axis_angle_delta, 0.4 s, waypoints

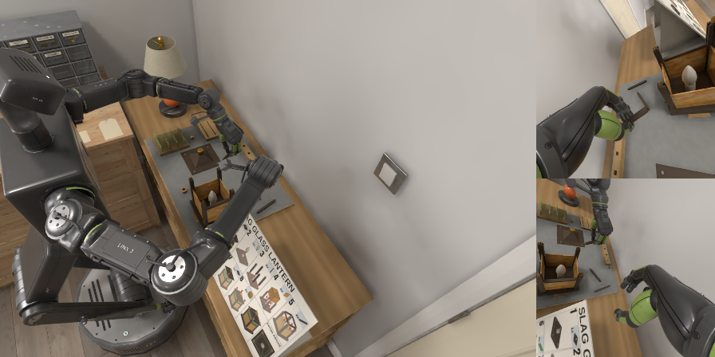R 523 -261 343, 0 1 -100, 65 76 1, 41, tips 15 19 124, 24 75 126, 6 75 125, -10 41 66, -22 39 59. L 562 38 180, 0 -1 -100, -43 90 0, 4, tips 15 -37 124, 23 -56 125, 7 -56 125, -10 -42 57, -21 -38 54. Base. Camera 192 -756 1130, 36 51 -78, 86 -50 8

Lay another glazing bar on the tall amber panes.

right position: 0.0 0.0 0.0; gripper: 4.1; thumb: 0.0 0.0 0.0; index: 0.0 0.1 0.0; ring: 0.0 0.0 0.0; little: 0.1 0.0 -0.1
left position: -10.9 -5.0 4.3; rotation: -0.02 0.02 -1.00 23.3; gripper: 0.0; thumb: 0.2 -2.4 -1.0; index: -0.2 1.1 -0.5; middle: -0.1 1.1 -0.5; ring: -0.1 0.0 0.0; little: 0.0 -0.1 0.0
base: 0.0 0.0 0.0
